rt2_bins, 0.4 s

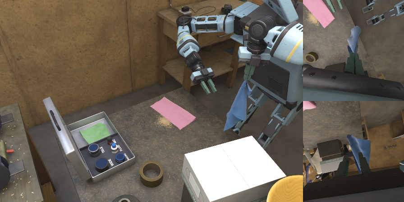R 412 -52 171, 9 92 -38, -99 10 0, 28. L 411 123 363, 0 0 -100, -78 63 0, 1. Base. Camera 1155 638 930, -38 -66 -65, -87 50 0

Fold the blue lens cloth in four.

0 128 128 128 128 128 128 191 126 124 128 128 128 93 249 128 128 128
